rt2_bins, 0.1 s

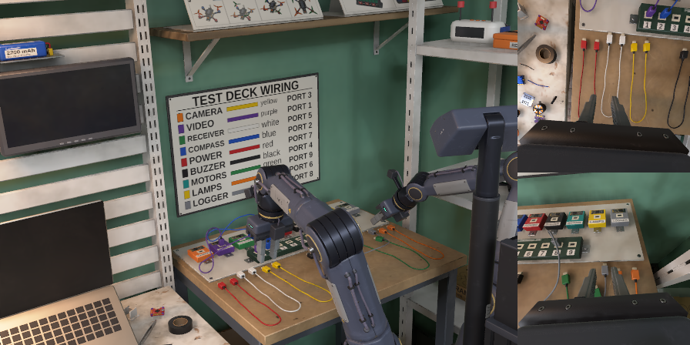R 547 -249 61, 73 4 -68, 5 -100 0, 27. L 428 246 130, 21 0 -98, 0 -100 0, 27. Base. Camera -767 988 821, 81 -49 -32, -53 -84 -5

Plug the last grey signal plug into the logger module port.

0 129 128 128 128 128 128 192 128 128 128 128 128 128 192 128 128 128
